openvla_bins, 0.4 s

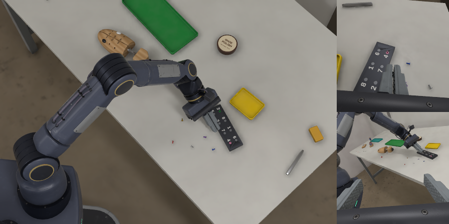R 1 405 1439, -7 -79 61, 97 8 22, 110. L 150 49 1813, 48 77 42, -77 60 -22, 2. Camera 1767, -2 -36 -93

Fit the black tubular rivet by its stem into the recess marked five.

128 128 128 128 128 128 255 128 109 137 109 128 73 8
